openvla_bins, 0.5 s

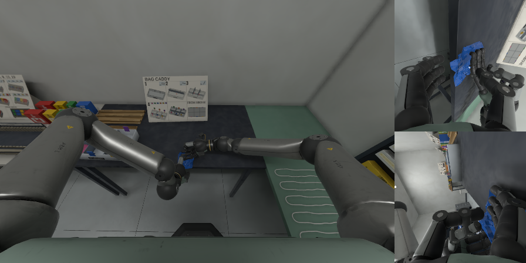R -91 93 711, -98 13 17, 21 65 73, 20, tips 0 27 111, 23 65 147, 0 64 147, -23 64 147. L -72 185 696, 14 -6 99, 2 -100 -7, 61, tips 0 40 145, 23 -39 147, 0 -39 147, -23 -39 147. Base. Head 0 49. Camera 1431, 0 -66 -75

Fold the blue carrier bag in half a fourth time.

128 128 128 128 128 128 41 128 128 128 128 128 128 128 128 128 128 128 128 117 129 131 128 128 128 126 128 128 128 128 128 128 128 128 128 128 128 128 128 128 128 128 128
